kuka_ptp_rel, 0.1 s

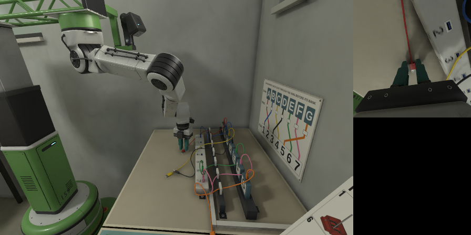R joints 28 85 -138 119 57 -53 -143, 693 115 23, 0 0 -100, 93 -37 0, 23. Torso joints 503. Base. Camera 752 -680 514, -10 93 -36, 99 9 -6

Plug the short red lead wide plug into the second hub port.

PTP_REL {A1 -0.03, A2 -0.27, A3 -0.15, A4 -0.22, A5 -0.24, A6 0.05, A7 0.05}
